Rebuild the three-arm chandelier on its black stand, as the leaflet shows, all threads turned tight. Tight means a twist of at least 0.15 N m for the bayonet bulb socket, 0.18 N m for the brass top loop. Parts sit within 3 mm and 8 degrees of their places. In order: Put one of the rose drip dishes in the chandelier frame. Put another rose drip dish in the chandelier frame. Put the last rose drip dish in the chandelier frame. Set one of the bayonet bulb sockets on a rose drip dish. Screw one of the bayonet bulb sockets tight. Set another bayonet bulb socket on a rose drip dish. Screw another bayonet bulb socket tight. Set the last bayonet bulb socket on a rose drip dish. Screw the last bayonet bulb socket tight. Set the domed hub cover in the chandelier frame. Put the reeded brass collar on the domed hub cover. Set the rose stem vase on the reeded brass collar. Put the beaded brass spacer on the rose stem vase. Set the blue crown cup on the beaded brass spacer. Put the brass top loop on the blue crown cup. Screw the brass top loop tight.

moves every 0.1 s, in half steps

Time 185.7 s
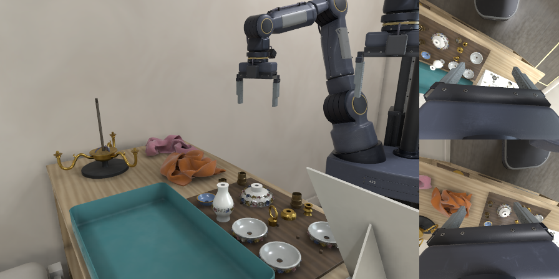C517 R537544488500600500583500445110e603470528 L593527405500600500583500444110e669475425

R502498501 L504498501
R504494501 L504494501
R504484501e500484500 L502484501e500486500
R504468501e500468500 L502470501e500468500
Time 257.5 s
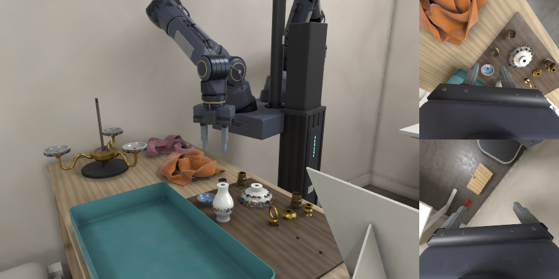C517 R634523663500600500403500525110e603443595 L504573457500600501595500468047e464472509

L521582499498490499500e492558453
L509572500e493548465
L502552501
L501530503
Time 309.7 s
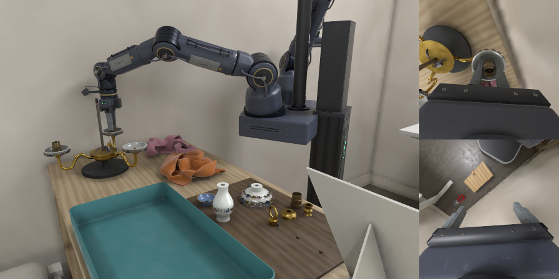C517 R632523661500600500400500502110e619442588 L398577547500600500499500600028e465495515

hold
hold
L503500500500500500513
hold
L503498500
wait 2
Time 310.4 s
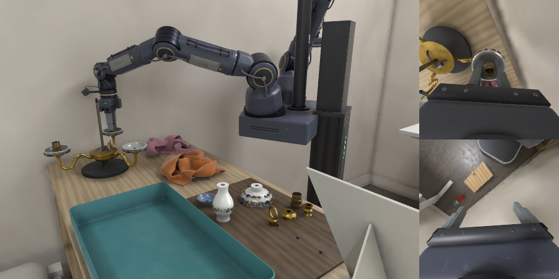C517 R632523661500600500400500502110e619442588 L398577547500600500500500600039e465495515

hold
L500498500500474500500
L500498500500426500500
L500498500500394500500
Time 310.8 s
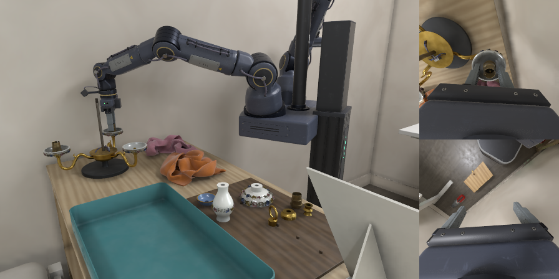C517 R632523661500600500400500502110e619442588 L398577547500600500474500597041e465495516

L503496500500386500500
L503496500500384500500
L503498500500380500500
L501498498500382500500
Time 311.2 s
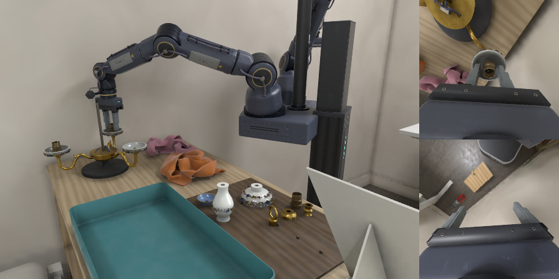C517 R632523661500600500400500502110e619442588 L398577547500600500410500544041e466492519

L501498498500382500500
L503496500500382500500e502492510
L503496500500382500500
L503498500500382500500
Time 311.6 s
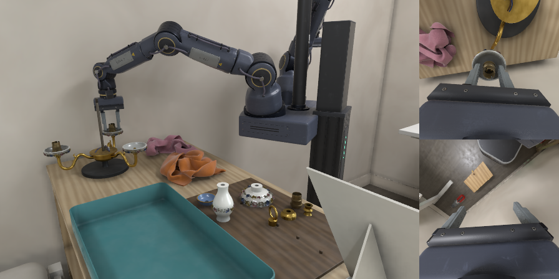C517 R632523661500600500400500502110e619442588 L398577547500600500409500458041e466490521

L502498501500384500500
L503498500498382499500
L503498500500382500500
L503498500500382500500
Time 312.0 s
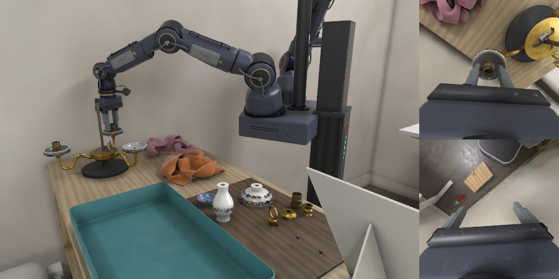C517 R632523661500600500400500502110e619442588 L398577547500600500473500404041e467488526

L503498500500382500500
L501498498500382500500
L503498500500382500500e503496513
L503498500500408500500
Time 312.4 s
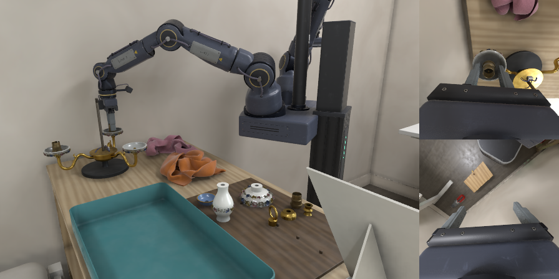C517 R632523661500600500400500502110e619443588 L398577547500600500556500417041e467487529

L502498501500454500500
hold
hold
hold
L501498498500500500460
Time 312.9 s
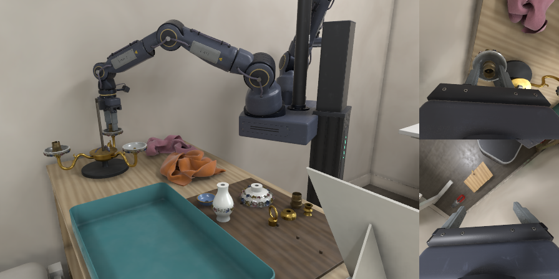C517 R632523661500600500400500502110e619443588 L398577547500600500572500430041e467487530

hold
L503498500
hold
hold
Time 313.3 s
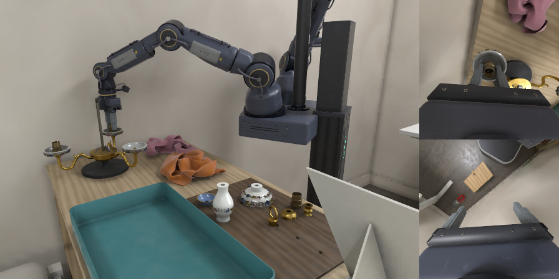C517 R632523661500600500400500502110e619443588 L398577547500600500572500431027e467487530

hold
L503498500500526500500
L503498500500574500500
L503498500500606500500
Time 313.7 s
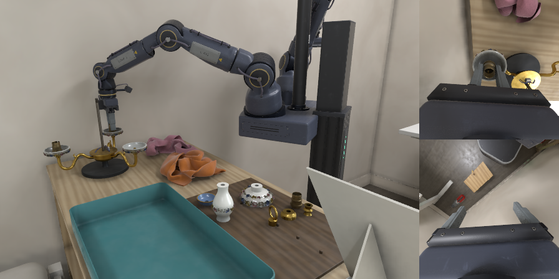C517 R632523661500600500400500502110e619443588 L398577547500600500543500410027e467488529

L503498500500614500500
L503498500500616500500
L503498500500616500500
L503498500500616500500
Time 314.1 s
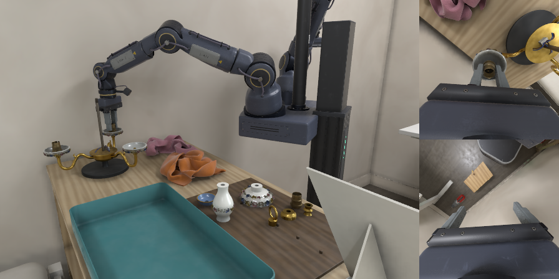C517 R632523661500600500400500502110e619443588 L398577547500600500459500409027e467489526

L503498500500618500500
L503498500500616500500
L503498500500618500500
L503498500500620500500e495514478
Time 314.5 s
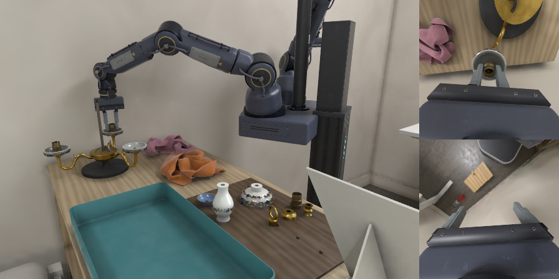C517 R632523661500600500400500502110e619443588 L398577547500600499404500473027e466490522

L503498500501618498500
L503498500501616498500
L503498500500618500500
L503498500500616500500
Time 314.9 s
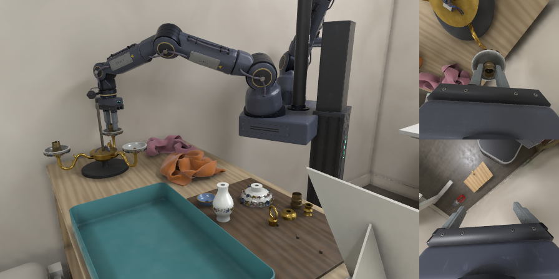C517 R632523661500600500400500502110e619443588 L398577547500600500418500557027e466493518

L501498498500614500500
L501498498500616500500
L501498498500616500500
L503498500500592500500
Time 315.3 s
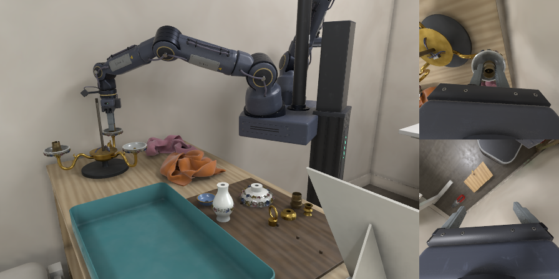C517 R632523661500600500400500502110e619443588 L398577547500600500488500599027e465495516

L503498500500544500500
hold
hold
L503498500500500500514
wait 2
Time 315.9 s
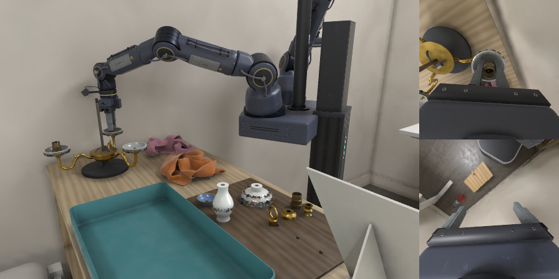C517 R632523661500600500400500502110e619443588 L398577547500600500500500600027e465495515

hold
hold
hold
L501498498500492500500
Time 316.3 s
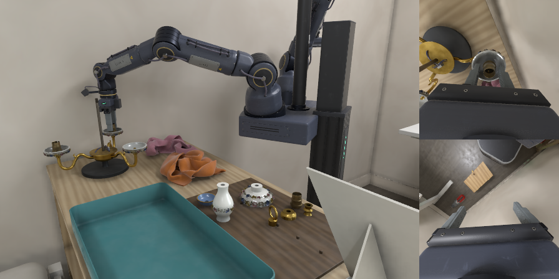C517 R632523661500600500400500502110e619443588 L398577547500600500499500600041e465495515

L503498500500452500500
L502498501500408500500
L502498501500388500500e501494508
L501498498500386500500
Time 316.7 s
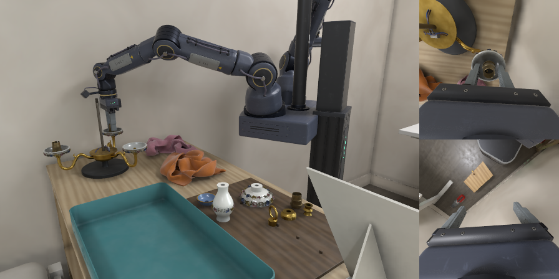C517 R632523661500600500400500502110e619442588 L397577547500600500437500578041e465494517

L504498498500384500500
L503496500500384500500
L503496500500384500500
L501498498499384502500
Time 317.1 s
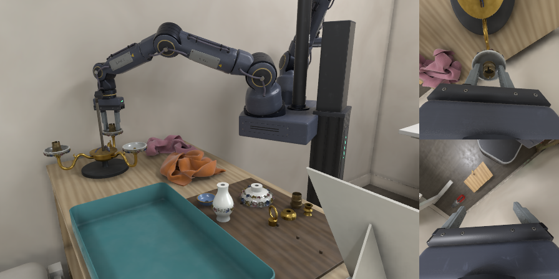C517 R632523661500600500400500502110e619442588 L398577547500600500400500503041e466492520

L503498500500382500500
L502498501500382500500
L502496501500382500500
L503498500500384500500e501496511
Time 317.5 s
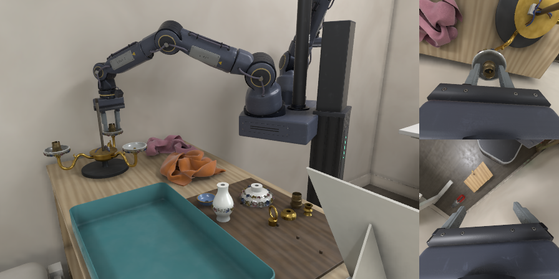C517 R632523661500600500400500502110e619442588 L397577547500600500434500425041e466490523

L503498500500384500500
L503498500500386500500
L503498500500386500500
L503498500500386500500
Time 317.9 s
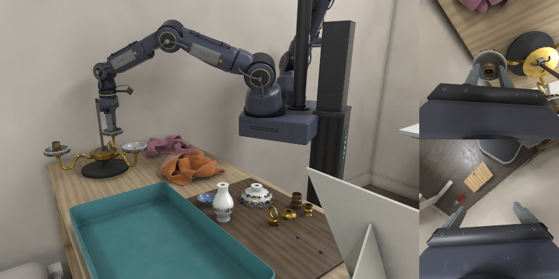C517 R632523661500600500400500502110e619443588 L398577547500600500515500401041e467488527

L501498498500384500500
L501498498500392500500
L503498500500432500500
hold
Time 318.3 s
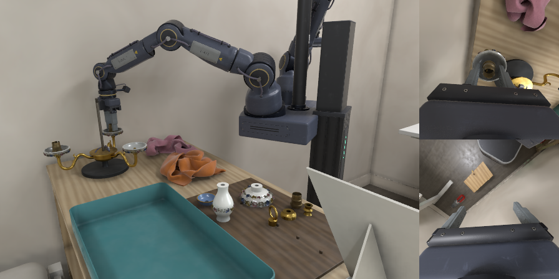C517 R632523661500600500400500502110e619443588 L398577547500600500570500429041e467487530

L503498500500496500500
L501498498
hold
L503498500500500500460
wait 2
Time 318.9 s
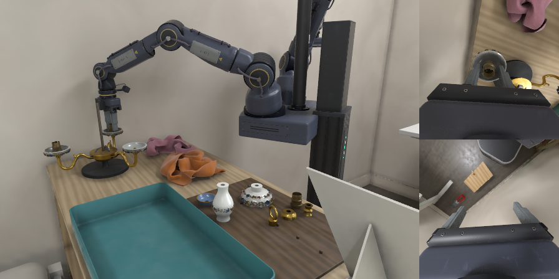C517 R632523661500600500400500502110e619443588 L398577547501600500571499429041e467487530

hold
hold
hold
L501498498500508500500
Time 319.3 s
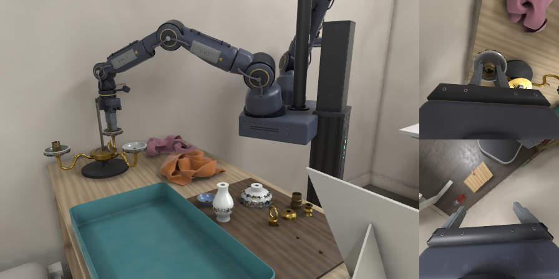C517 R632523661500600500400500502110e619443588 L398577547500600500571500429028e467487530

L501498498500550500500
L501498498500592500500
L501498498500612500500
L501498498500616500500
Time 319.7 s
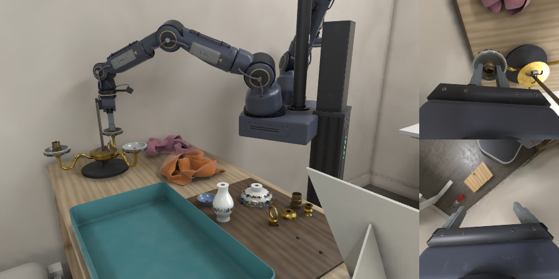C517 R632523661500600500400500502110e619443588 L398577547501600500521500402028e467488528

L501498498500616500500e498508477
L501498498500616500500
L501498498502618501500
L503498500502616501500
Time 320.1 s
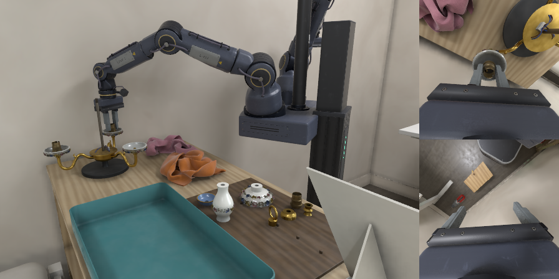C517 R632523661500600500400500502110e619442588 L398577547500600500439500421028e466490524

L503498500500616500500
L503498500500616500500
L503498500500616500500
L503498500500618500500
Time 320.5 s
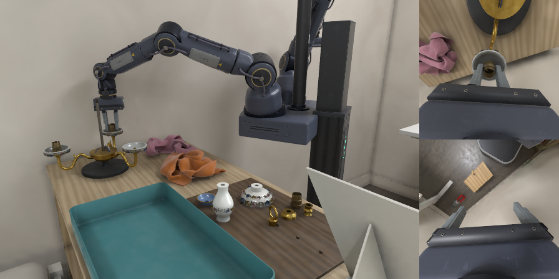C517 R632523661500600500400500502110e619442588 L398577547500600500400500496028e466491520

L503498500500616500500
L503498500500616500500
L503498500500618500500e497516482
L503498500500616500500
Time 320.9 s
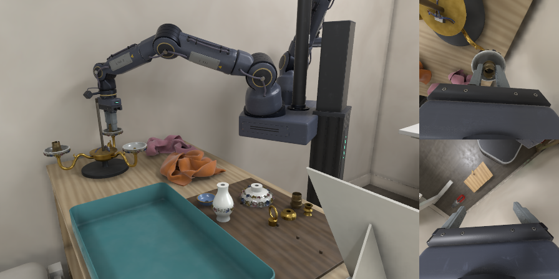C517 R632523661500600500400500502110e619443588 L397577547500600500433500574028e466493517

L503498500500614500500
L503498500500608500500
L503498500500570500500
L503498500500524500500
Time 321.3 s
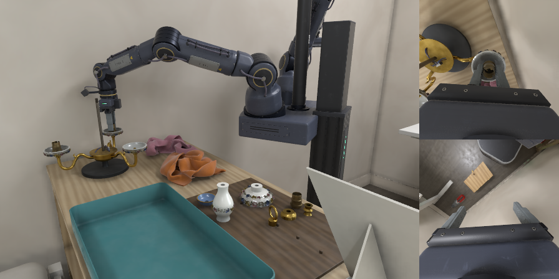C517 R632523661500600500400500502110e619443588 L397577547500600500497500600028e465495515

hold
hold
L503498500500500500513
hold
hold
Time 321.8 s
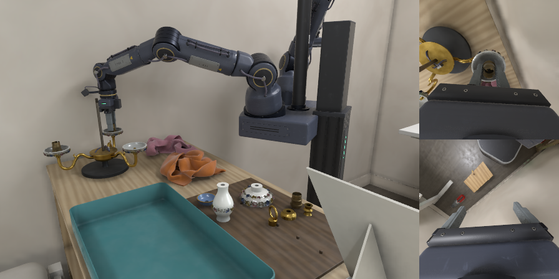C517 R632523661500600500400500502110e619443588 L398577547500600500499500600036e465495515

hold
L501498498500492500500
L501498498500452500500
L503498500500410500500
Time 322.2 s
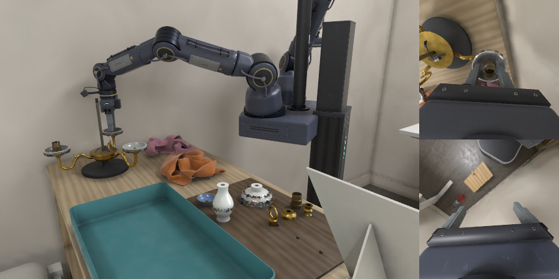C517 R632523661500600500400500502110e619443588 L398578547500600500475500597041e465495515

L503496503500390500500
L503498500500384500500
L501498498500384500500
L503498500500386500500e501494508
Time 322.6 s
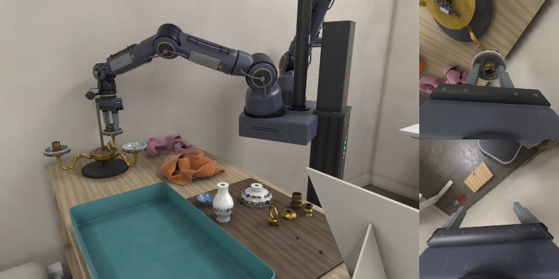C517 R632523661500600500400500502110e619443588 L398578547500600500410500545041e466493518

L502496501500386500500
L503496500500384500500
L501496498499386502500
L503498500500384500500
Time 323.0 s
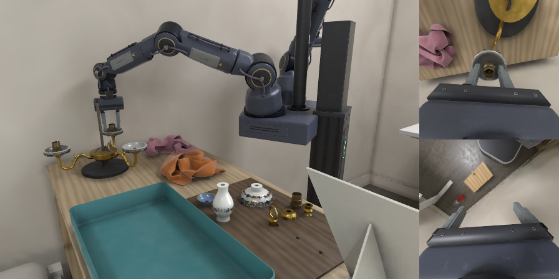C517 R632523661500600500400500502110e619443588 L398577547500600500408500461041e466491521

L502498501500386500500
L501498498500386500500
L503498500500384500500
L503498500500386500500
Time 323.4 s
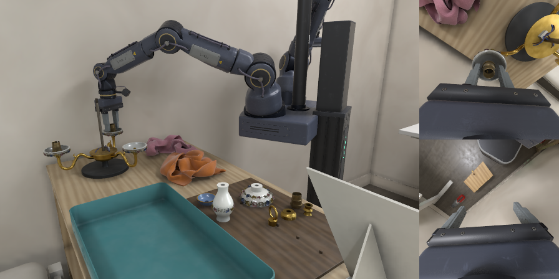C517 R632523661500600500400500502110e619443588 L398577547500600500469500405041e467489525

L503498500500386500500e501496511
L503498500500384500500
L501498498500384500500
L502498501500392500500
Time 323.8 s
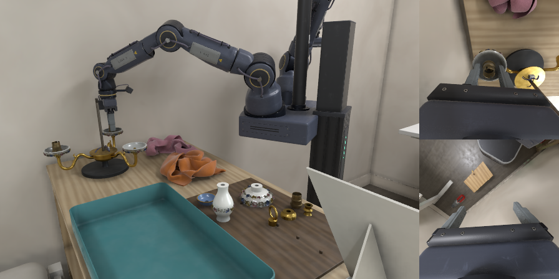C517 R632523661500600500400500502110e619443588 L397577547500600500552500414041e467488528

L503498500500432500500
L503498500500476500500
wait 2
L501498498500500500460
hold
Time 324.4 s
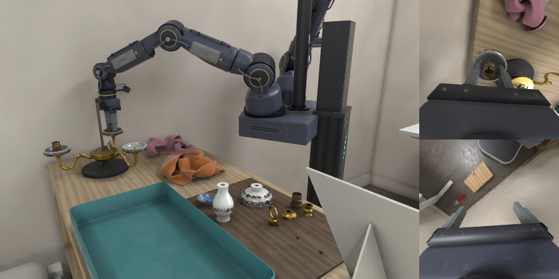C517 R632523661500600500400500502110e619443588 L398577547501600500568500426041e467488530

hold
hold
L503498500
hold
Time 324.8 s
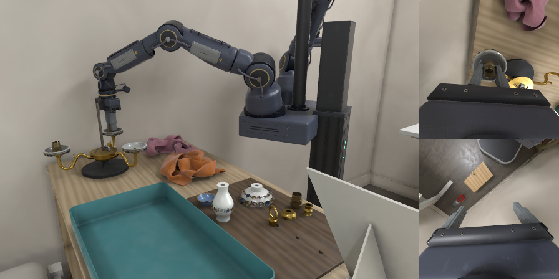C517 R632523661500600500400500502110e619443588 L397577547500600500568500427028e467488530

L503498500500508500500
L503498500500548500500
L503498500500592500500
L503498500500612500500
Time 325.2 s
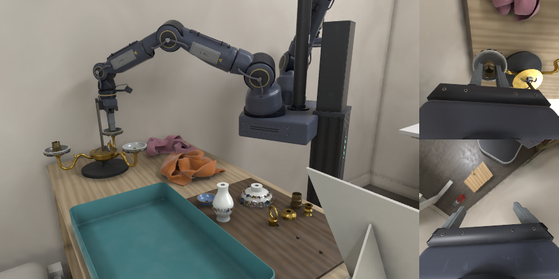C517 R632523661500600500400500502110e619443588 L397577547500600500539500408027e467488528

L503498500500616500500
L504498498500616500500
L504498498500614500500
L504498498500616500500
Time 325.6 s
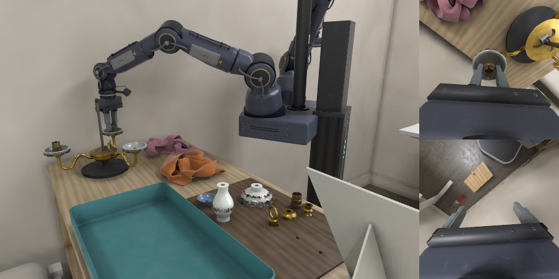C517 R632523661500600500400500502110e619443588 L397577547500600500455500411027e467489525

L504498498500616500500
L504498498500616500500
L504498498498616499500e494516479
L504498498498616499500
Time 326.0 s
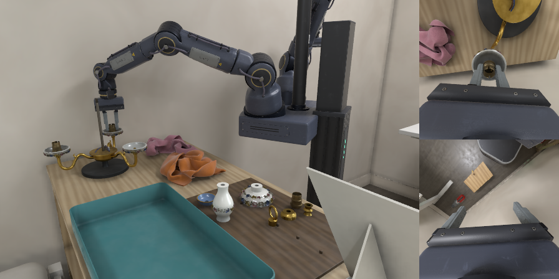C517 R632523661500600500400500502110e619443588 L398577547500600500403500476027e466491521

L503498497500614500500
L503498497501614498500
L503498497500614500500
L501498498500616500500
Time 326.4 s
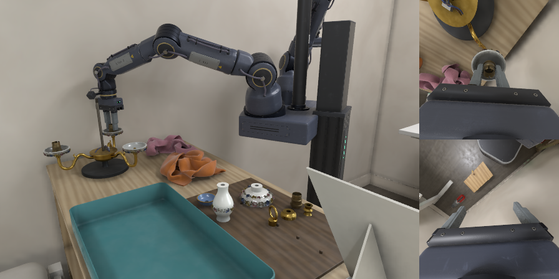C517 R632523661500600500400500502110e619443588 L398577547500600500419500558027e466493517

L501498498500614500500
L501498498500616500500
L501498498500608500500
L501498498500568500500
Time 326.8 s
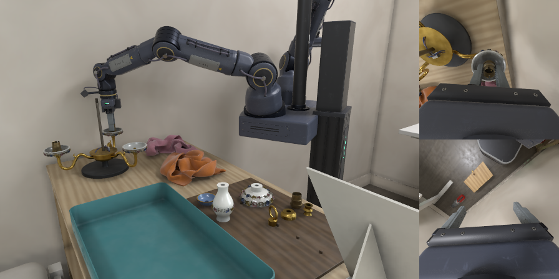C517 R632523661500600500400500502110e619443588 L398577547500600500488500599027e465495515

hold
hold
hold
L501498498499500502514
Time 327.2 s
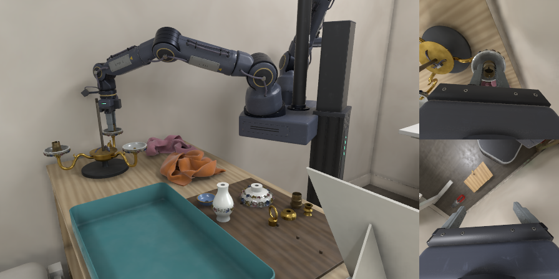C517 R632523661500600500400500502110e619443588 L398577547500600500499500600027e465496515

hold
L501498498500500500500
hold
hold
hold
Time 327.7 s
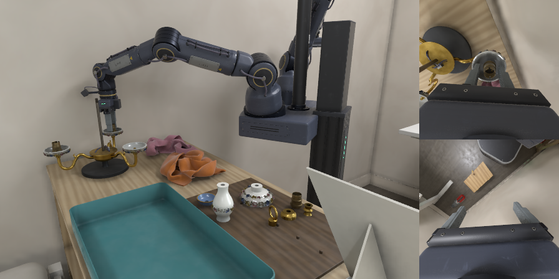C517 R632523661500600500400500502110e619443588 L397578547500600500499500600041e465496515

L503498500500474500500
L503498500500430500500
L502498501499400502500
L503498500499390502500e502492507
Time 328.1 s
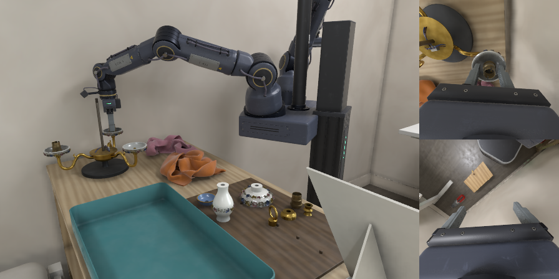C517 R632523661500600500400500502110e619443588 L397578547500600500456500590041e465494517

L503498500500388500500
L503498500500384500500
L502496501500384500500
L503496500500388500500
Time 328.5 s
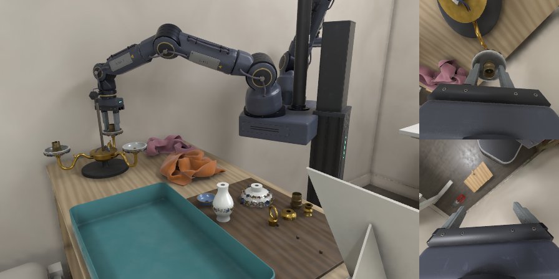C517 R632523661500600500400500502110e619443588 L398578547500600500404501526041e466493519

L503498500500388500500
L503498500500388500500
L503498500499386502500
L503496500499386502500
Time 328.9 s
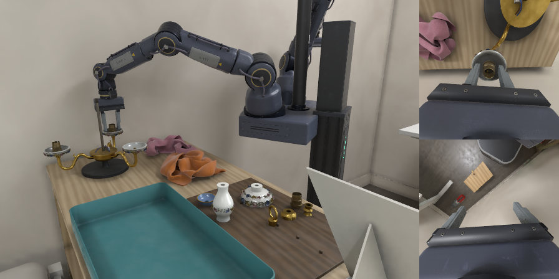C517 R632523661500600500400500502110e619443588 L398578547500600500416500445041e466490523

L503498500500388500500
L501498498500388500500e501498508
L501498498500388500500
L503498500500386500500
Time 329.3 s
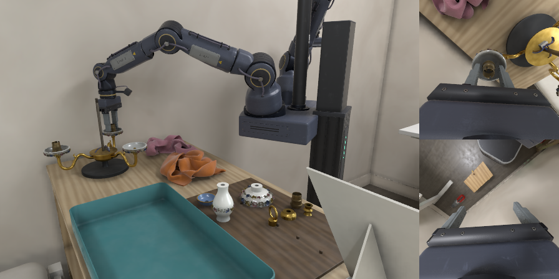C517 R632523661500600500400500502110e619442588 L398578547500600499486500401041e466489525

L503498503502388501500
L503498500502388501500
L501498498500412500500
L501498498500456500500
